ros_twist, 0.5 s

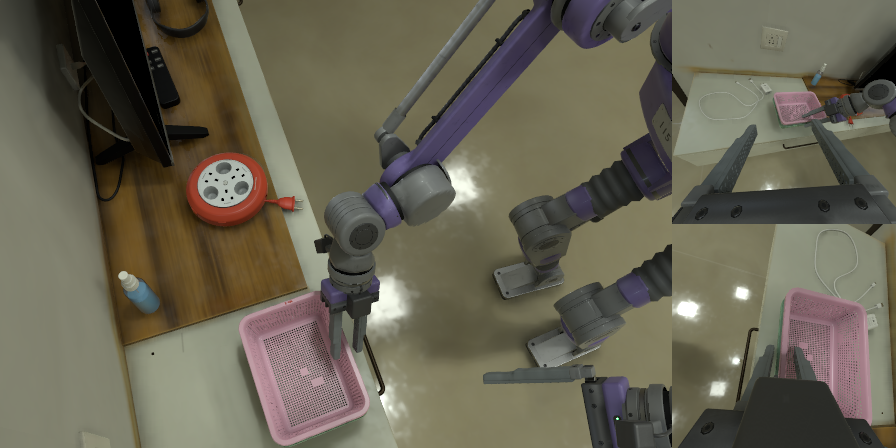R 585 47 80, 19 47 -86, 97 4 24, 28. L 464 234 297, 73 -34 -59, -17 -93 33, 80. Camera 675 256 980, -14 -42 -89, -95 32 0

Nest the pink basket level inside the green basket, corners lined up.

right_twist: {linear: {x: -0.063, y: -0.052, z: 0.130}, angular: {x: 0.00, y: 0.00, z: 0.00}}
right_gripper: {position: 0.056}
left_twist: {linear: {x: 0.000, y: 0.000, z: 0.000}, angular: {x: 0.00, y: 0.00, z: 0.00}}
left_gripper: {position: 0.080}
